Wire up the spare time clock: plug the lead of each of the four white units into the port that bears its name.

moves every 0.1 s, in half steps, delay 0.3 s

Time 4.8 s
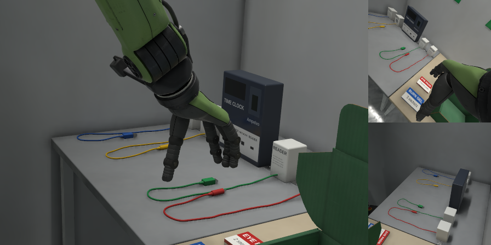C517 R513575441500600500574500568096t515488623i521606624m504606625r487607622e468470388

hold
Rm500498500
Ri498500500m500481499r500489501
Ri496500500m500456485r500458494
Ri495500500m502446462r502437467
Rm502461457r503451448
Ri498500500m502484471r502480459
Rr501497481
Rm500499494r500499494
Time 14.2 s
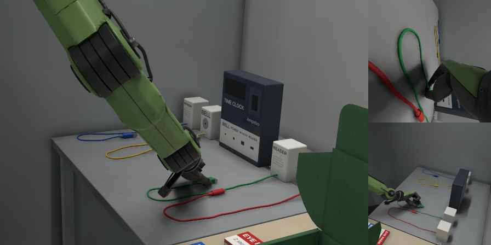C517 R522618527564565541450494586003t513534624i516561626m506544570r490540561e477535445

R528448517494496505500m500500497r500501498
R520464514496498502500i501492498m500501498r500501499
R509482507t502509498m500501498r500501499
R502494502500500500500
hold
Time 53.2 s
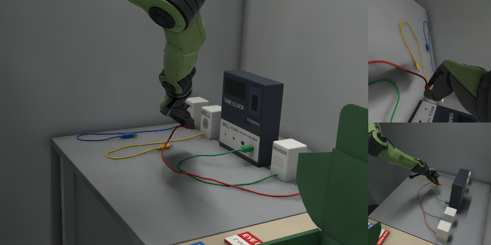C517 R513597573556574539436508577001t515535624i516558626m506545563r490543556e502512481

hold
hold
hold
hold
hold
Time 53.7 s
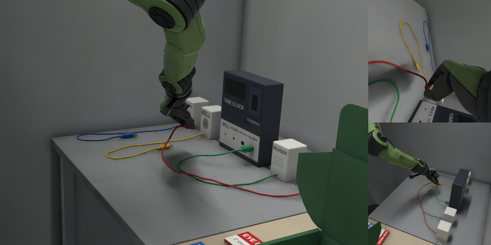C517 R513597573556574539436508576001t515535624i516558626m506545563r490543556e502512481

R514506503504502498500
R535512504508504495500t499508498
R551522507509504493500
R559530506511506489500
R557534504511506491500
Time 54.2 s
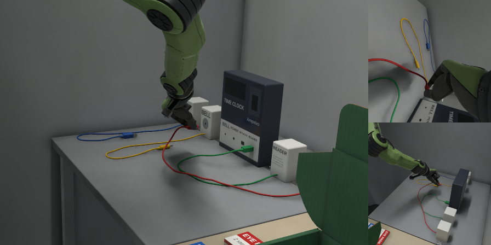C517 R516599574557572540437507578001t515535624i516558626m506545563r490543556e501515481

R551534505511506491500t502509497i502491497
R539526508511506493500t501508497i501492497
R529516509510504495500
R521508510508502497500t501508498
R515504509504502498500i501493498
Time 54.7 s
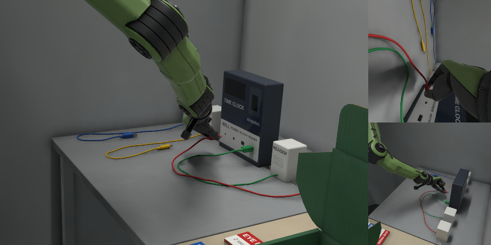C517 R530606575564563543442504581001t514535624i516558626m506545563r490543556e494526482

R509502505502502498500
hold
hold
hold
hold
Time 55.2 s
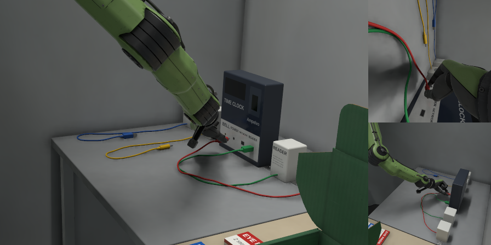C517 R535608577567559545443502582001t514535624i516558626m506545563r490543556e491532486

R500498504496506500500
R503496506494510501500
R504496504
R502498502
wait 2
R502500502500500500500
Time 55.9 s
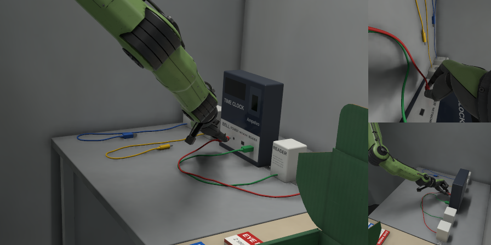C517 R535607577569561540447504585001t514535624i516558626m506545563r490543556e491531486

R504500502
R504500502500500500500
R504502502
R502502502500500500500
hold
R500498500500500500500
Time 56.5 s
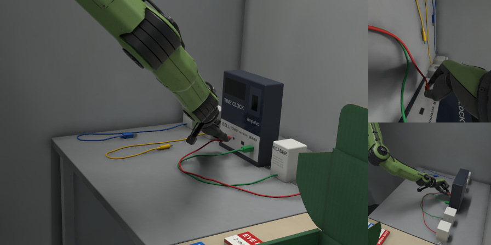C517 R536607578569560540447504585001t514535624i516558626m506545563r490543556e491532486

hold
hold
R502500500
R502500502500502498500
R504500504
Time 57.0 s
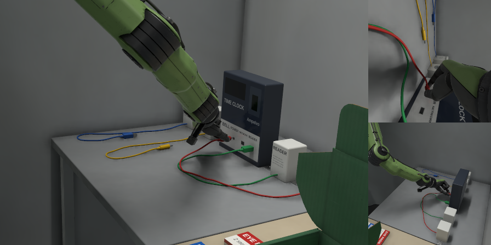C517 R536607578569560540447503585001t514535624i516558626m506545563r490543556e491532487

R504500504
R507502505502500500500
R507502505504500500500
R504502504t502508497i502491497
Rt501510497i502490497
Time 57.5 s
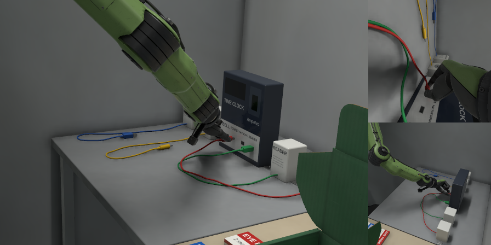C517 R537607578570559540448504586001t514535624i516558625m506545563r490543556e491532487

Rt501512496i502488496
Rt500514495i501487495
Rt501515495i502485495
R504500502t501517494i503484494
R506500503500502498500
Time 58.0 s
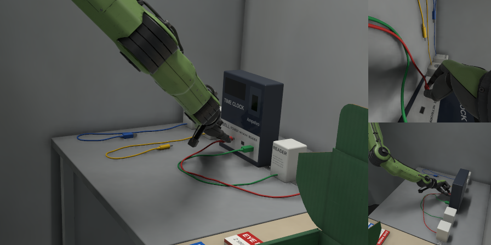C517 R538608579570559541448502586001t516536624i516558625m506545563r490543556e490534488

R509500505
R509500505t500516494
R510500503502500500500
hold
hold
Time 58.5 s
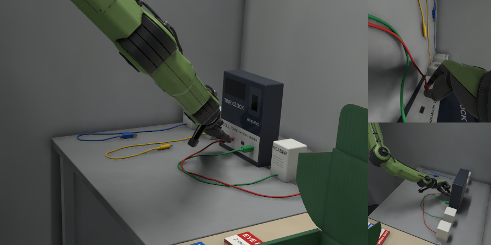C517 R538608579571558540449503586000t517536624i517558626m506545563r490543556e490534489

hold
R504500502
R500498500498500500500t500512496i501487495
Rt500504499i500496499
Rt500499500i500501500
Rt500498500i500502500
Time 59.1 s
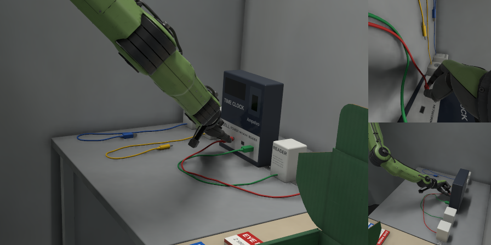C517 R538608579571558540449502586000t516536624i517558626m506545563r490543556e490534489

Rt500497500i500503500
Rt500496500i500504500
Rt500496500i499504500m500498503r500498504
Rt499497500m500498507r500499505
Ri498501499m500498507r500499505
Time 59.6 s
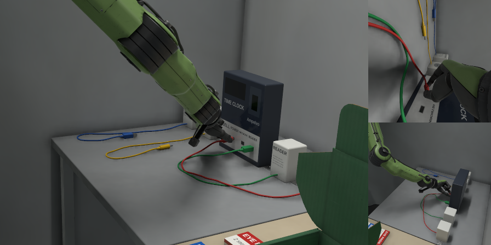C517 R539608579571558540449502586005t516533624i517561626m506545563r490543556e490534489

Rm500501507r500499505
Ri499500500m500501504r500499504
Rm500500502r500499503
Rm500500501r500499502
hold
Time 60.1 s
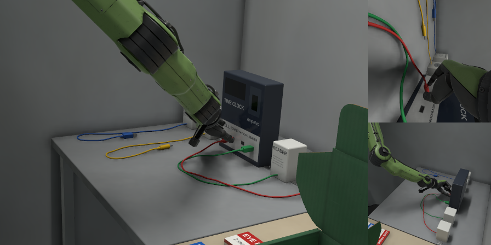C517 R539608579571558540449502586010t515529624i515565625m506543573r490541564e490534489

Rm500501501
R498500498
R493504495498498500500
R487506493
R485506493498498502500
R487504493
hold
R498502498
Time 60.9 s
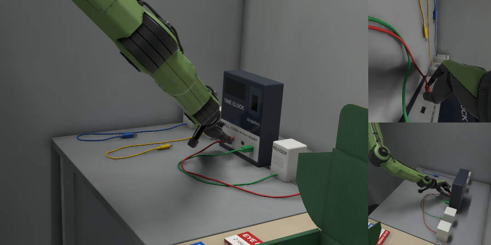C517 R537609578570559540448503585010t515529624i515565626m506544574r490540566e490534488

hold
hold
R500498500
Rt499503500i500495500
R500498500t500504500
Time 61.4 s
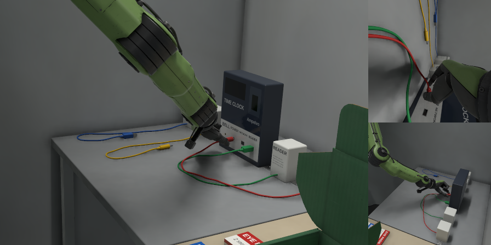C517 R536609578569560540448503585010t515529624i515565626m506544574r490540566e490534487

Rt500504500i501494500
Rt500504500i501494500
Rt500503500i501494500
Rt500504499i501494498
Rt502516494i503483492m500500497r500501498
Rt503527488i505474486r500500497
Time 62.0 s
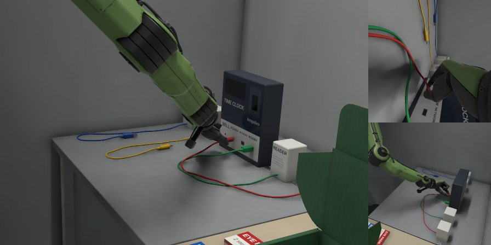C517 R536609578569560540448503585003t515533625i516558626m506544574r490540566e490534487

Rt504531485i506471484m500500497r500500497
R502498502t503528488i505475488m500500497r500500497
R507496505t502523490i504478489m500500497r500500497
R509498505502500498500t502524489i505477488m500500497r500500497
R513498507t503528487i506473485m500500497r500500497
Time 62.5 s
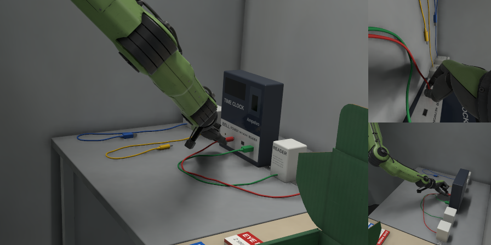C517 R536609577569560540448503585000t516538623i517553624m507544571r490540563e490534487

Rt503531484i506470482m500500497r500501497
Rm500500497
Ri506471483m500500497r500501498
Rr500501499
hold
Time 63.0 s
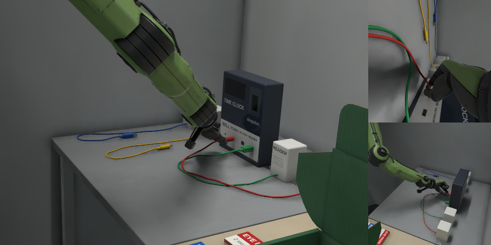C517 R536609578570559541448502585000t517538623i517552624m507544565r490541557e489534488

R515498507500502498500t502532484i506470482m500501499r500501499
R519498508502502498500
R521496508
R521496510
R519494510502500496500i505474484
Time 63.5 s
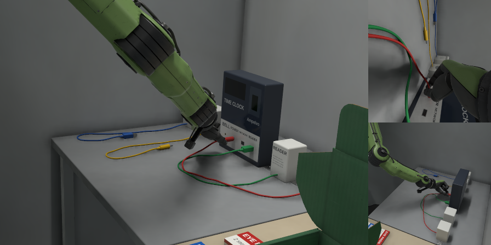C517 R536609578570559541449502586000t518541622i518548623m507545563r490543556e489535488

Rt497496502i499505503m500498511r500497510
R517494506i499503503
Ri499502502r500499508
Rt498502500
R498498496500500500500t500517494i503484493m500500499r500501499
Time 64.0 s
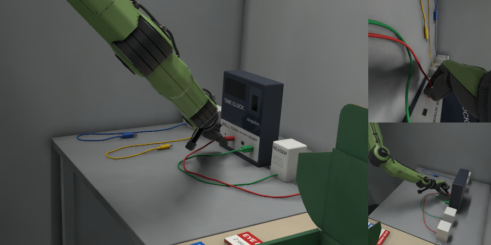C517 R537609579571558541449502586000t517537624i517552625m507543572r490540563e489535489

R489500493498500500500t502528489i505475487m500500497r500500497
R485502493498498502500t501523491i503477489m500500497
R483498494498498502500t501516494i501482492
R488492497t501502499i501497499m500500501r500500501
Rt501496500i501504501m500500502r500500502
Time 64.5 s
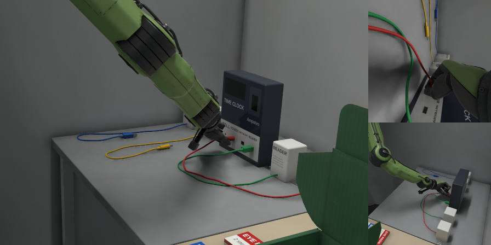C517 R538610578571558540449503586000t517542623i518548624m507543572r490540564e489535489

Rt500488501i500517501m500500503r500500502
Rt499489501i498517501
Rt498491500i497513500r500500501
Rt499497500i498504500
hold
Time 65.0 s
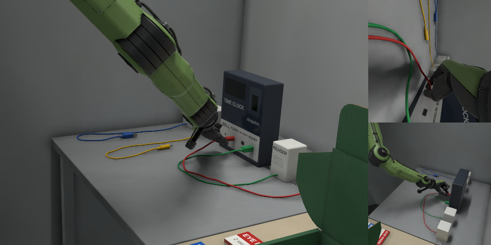C517 R536609578570559541448503585002t517533624i518558625m507543573r490540565e489534488

hold
hold
R504496504
R511492505
R511492505502500498500
R507494505
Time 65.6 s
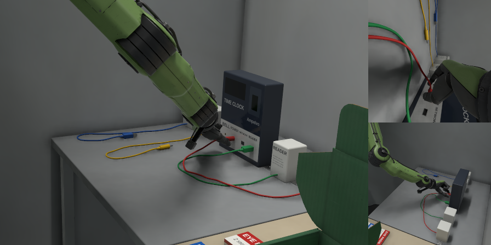C517 R536609578570559540448503585011t515528624i516566626m507543574r490540566e489534488

hold
R502498500
Rt500504500i500496500
R500500500t500505500i500495500
Rt500505500i500495500
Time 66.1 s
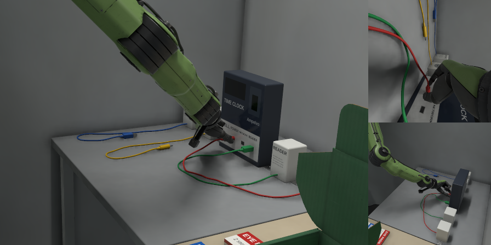C517 R538608579570558541448503585011t515528624i516566626m507543574r490540566e490534489

Rt500505500i500494500
Rt500504500i501494500
Rt500502500i500499500
Rt501513496i502486495m500500499r500500499
Rt503526489i505474488m500500497r500500497
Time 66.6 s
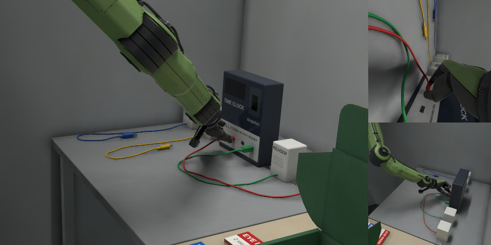C517 R538608579570558541448503585002t515534625i516560626m507543574r490540566e490534489

Rt504535482i507465480
R502502502500502500500t504533483i507466481m500500497r500500497
R502504502t504534482i507465480m500500497r500500497
R506504503502502498500t504533483m500500497
R510502503i507465480m500500497r500500497
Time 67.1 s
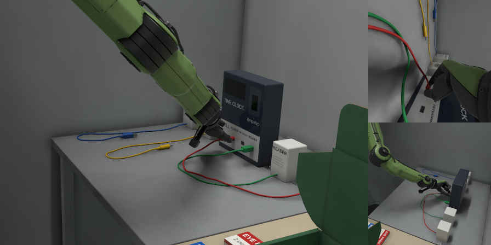C517 R539608579570558541448503586000t516537624i516558626m507543571r490540563e490534489

R513500505
R515500505502500498500m500500497r500501497
R515502505
Rt503533483m500500497
R512502503500502500500m500501498r500501499
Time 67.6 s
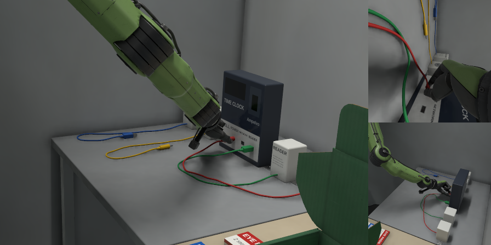C517 R539609579571557541449502586000t517537624i516558626m507543567r490540559e489535490

hold
hold
R517500504m500501499r499501499
R521502506
hold
R519502504500500498500
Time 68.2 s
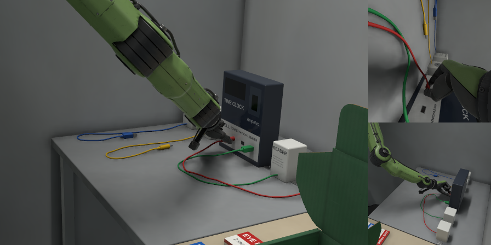C517 R539609579571557541449501586000t517537624i516558626m507545563r490542556e489536491

R512502503498500500500
R504500500
R500500498496498500500
R498500496t502526489i505473487
R498500498t501509497i502490497
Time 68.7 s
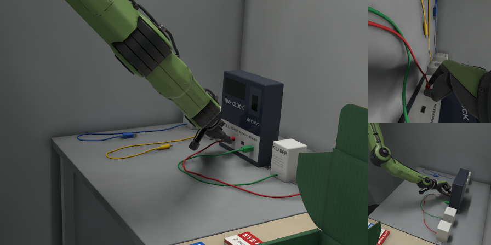C517 R539608580571557541449501586000t517537624i516558625m507545563r489543555e489535490

R498500498500500502500t501499500i500501500
R498500498t501498500i500502500
Rt501498500i500503500
Rt501497500i500503500
Rt499494500i499505499m500499505r500498504
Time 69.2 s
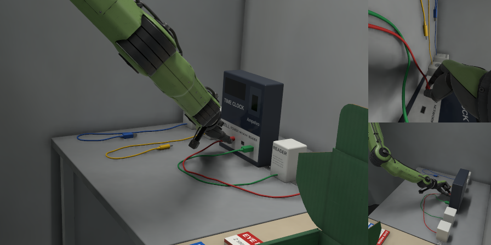C517 R539609579571558541449502586002t516535624i516559626m507545563r489543555e489535489

Rm500499504r500499505
Ri499502500m499499507r500500506
Rt499499500m499501504r501499506
R500498500m500501504
R498490498498500500500m500500502r500499503
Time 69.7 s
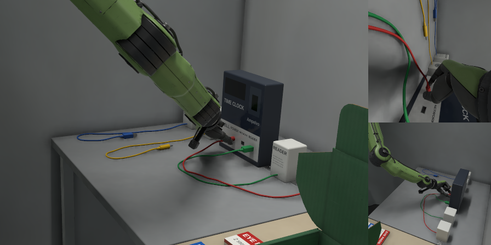C517 R538609579571558541449502586011t516529624i515565625m507544567r489542560e489535489

R494480497494500501500m500500502
R489474493492498503500m500500502r500500501
R487474493492498503500m500500502
R485480495494500503500
R487486495494500503500m500499501
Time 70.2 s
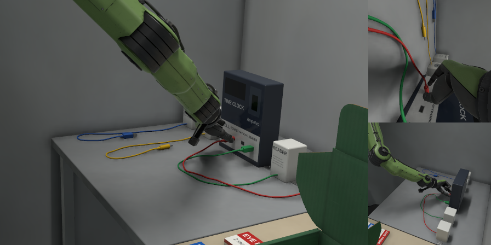C517 R538606579570560539448504586012t515528624i515566626m506544572r490540565e492530487

R492492497m500499501
hold
R500498500
hold
hold
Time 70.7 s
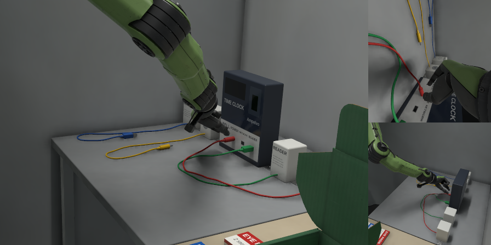C517 R535602577569563537448507585011t515528624i515566626m506544574r490540566e495525485

hold
R494490499498494498500
R488480497496490496500
R479474494491484495500
R471472495489482495500
R465474494489480495500
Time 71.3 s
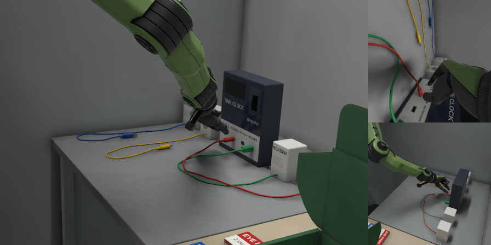C517 R534600577568563538444509583011t515528624i515566626m506543574r490540566e497522484

R463478494490482497500
R469486495492486497500
R476492496494490499500t500499500i500501500
R476506496500498504500
R470522497507506507500
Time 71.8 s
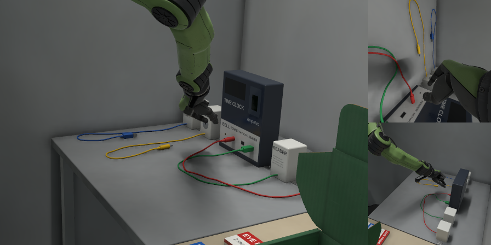C517 R525594576564564543432519571011t515528624i515565626m506543574r490540566e504510484

R454534503511510511500
R439542508515512512500
R427542518516512514500
R424538524514510515500
R428532526514510515500
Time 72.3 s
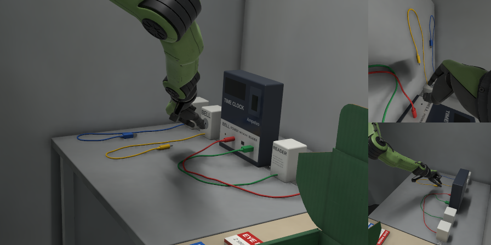C517 R516599576561565544434511574013t515527624i515566626m506543574r490540566e500517481

R436524523511508513500
R451516517507504509500
R469508511505502506500
R484504506
hold
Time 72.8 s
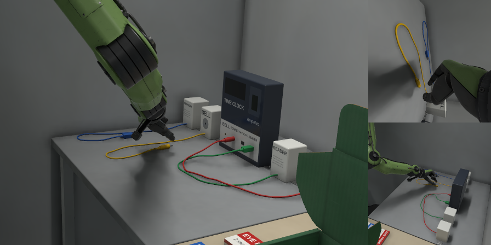C517 R496609583557567547441493581013t515527624i515566626m506543574r490540566e480540478

hold
hold
R502510502502500498500
R507522505504500496500
R507532505506500495500
R507532505506498495500
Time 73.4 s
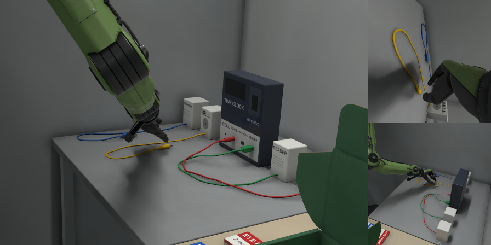C517 R494609583556567548442492581013t515527624i515566626m506543574r490540566e478542478

R502528504504500496500
R500520502t500504500i500495500
R500512500i500494500
R500508498t501504501i500494500
R500506498500500500500t503504501i501494500
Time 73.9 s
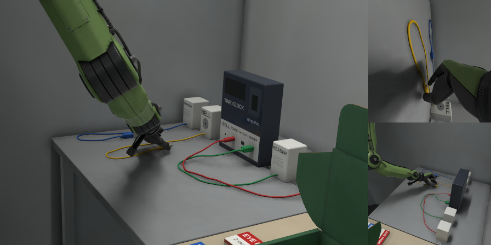C517 R496617585559563551441491580012t515527624i515566626m506543574r490540566e472548482

Rt503505500i501493500
R502506498t504507500i501493500
Rt503507500i501492499
Rt503507498i501491497
Rt504515495i503482493m500500497r500500498
